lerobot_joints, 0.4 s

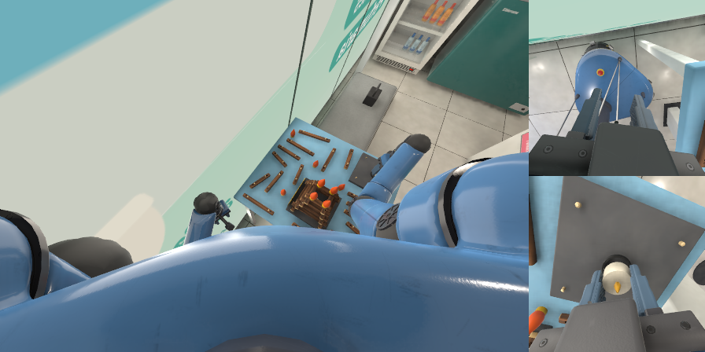R joints 50 21 82 0 -104 -39, 393 -586 52, 0 0 -100, -18 -98 0, 37. L joints -17 -26 128 0 -102 47, 265 161 24, 0 0 -100, 50 -86 0, 42. Torso joints 696. Base. Camera 90 -7 800, 41 -5 -91, -11 -99 0
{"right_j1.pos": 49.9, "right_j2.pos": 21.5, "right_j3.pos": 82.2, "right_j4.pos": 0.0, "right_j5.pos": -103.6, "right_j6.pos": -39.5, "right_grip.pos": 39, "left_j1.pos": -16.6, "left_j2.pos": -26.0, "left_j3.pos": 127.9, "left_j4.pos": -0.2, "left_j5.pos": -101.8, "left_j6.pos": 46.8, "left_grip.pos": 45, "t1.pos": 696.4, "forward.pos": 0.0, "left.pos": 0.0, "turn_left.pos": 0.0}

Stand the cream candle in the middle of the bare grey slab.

{"right_j1.pos": 49.9, "right_j2.pos": 21.2, "right_j3.pos": 79.9, "right_j4.pos": 0.0, "right_j5.pos": -101.0, "right_j6.pos": -39.5, "right_grip.pos": 1, "left_j1.pos": -16.6, "left_j2.pos": -26.0, "left_j3.pos": 127.9, "left_j4.pos": -0.2, "left_j5.pos": -101.8, "left_j6.pos": 46.8, "left_grip.pos": 45, "t1.pos": 696.4, "forward.pos": 0.0, "left.pos": 0.0, "turn_left.pos": 0.0}
